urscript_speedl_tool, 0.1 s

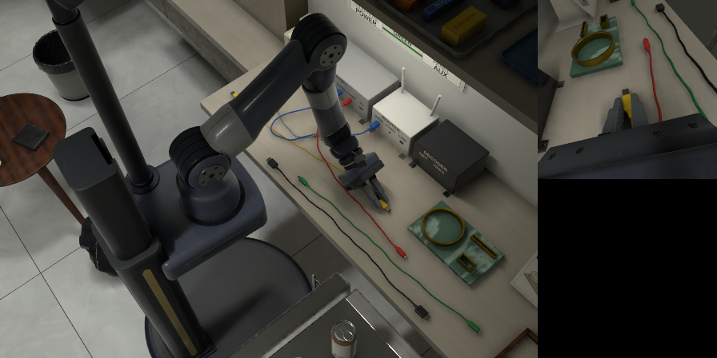R 173 1400 850, 51 61 -60, -76 0 -65, 15. Camera 1418, -7 83 55, 100 9 0

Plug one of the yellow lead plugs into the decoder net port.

speedl(in_tool([0.019, 0.000, -0.012, 0.00, 0.00, 0.00]), a=5)
rq_move(255)
